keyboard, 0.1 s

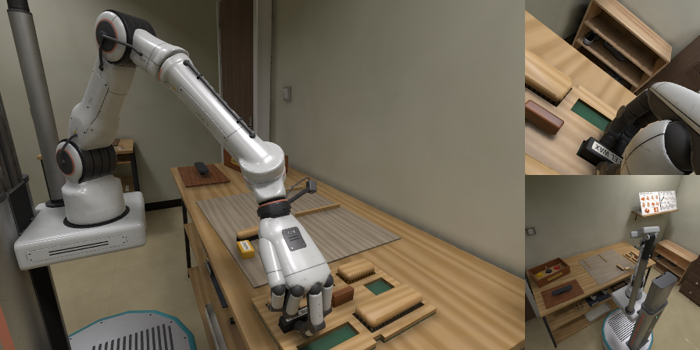R 76 403 413, -2 100 7, 44 7 -89, 17, tips 22 47 176, 33 85 178, 9 86 178, -15 60 80, -31 60 72. Base. Camera 440, 0 29 96, 100 -1 0

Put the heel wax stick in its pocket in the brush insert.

> w1 k2 l1 x15
